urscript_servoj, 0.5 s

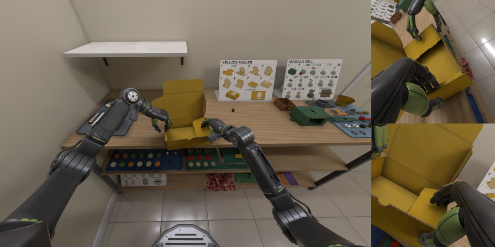R joints 24 22 -23 112 26 -63 22, 540 -103 71, 29 31 -90, 90 21 37, 64, tips 15 6 124, 21 82 125, 4 87 125, -11 96 120, -28 81 109. L joints 57 26 -38 77 78 -87 -46, 543 117 89, 0 -1 -100, -18 98 -1, 17, tips 15 -29 124, 21 -62 124, 4 -61 124, -12 -65 122, -28 -67 109. Torso joints 368. Base. Head 0 43. Camera 101 0 543, 73 0 -68, 0 -100 0
servoj([0.4123, 0.3904, -0.3932, 1.9530, 0.4620, -1.0990, 0.3879]) # right
rq_move(86) # right
set_thumb([0.015, 0.006, 0.124]) # right
set_index([0.021, 0.082, 0.125]) # right
set_middle([0.004, 0.087, 0.125]) # right
set_ring([-0.011, 0.096, 0.120]) # right
set_little([-0.028, 0.081, 0.109]) # right
servoj([0.9917, 0.4479, -0.6692, 1.3452, 1.3668, -1.5189, -0.7946]) # left
rq_move(209) # left
set_thumb([0.015, -0.029, 0.124]) # left
set_index([0.021, -0.062, 0.124]) # left
set_middle([0.004, -0.061, 0.124]) # left
set_ring([-0.012, -0.065, 0.122]) # left
set_little([-0.028, -0.067, 0.109]) # left
set_torso([0.368])
set_base([0.000, 0.000, 0.0000])
set_head([0.0013, 0.7506])

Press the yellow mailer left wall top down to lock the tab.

servoj([0.4189, 0.3902, -0.3988, 1.9188, 0.4858, -1.1254, 0.3877]) # right
rq_move(94) # right
set_thumb([0.016, 0.009, 0.124]) # right
set_index([0.021, 0.081, 0.125]) # right
set_middle([0.004, 0.086, 0.125]) # right
set_ring([-0.012, 0.079, 0.121]) # right
servoj([0.9792, 0.4445, -0.6796, 1.3284, 1.3553, -1.5131, -0.8069]) # left
rq_move(195) # left
set_thumb([0.014, -0.030, 0.124]) # left
set_index([0.021, -0.066, 0.126]) # left
set_middle([0.004, -0.067, 0.126]) # left
set_base([0.000, 0.000, 0.0002])
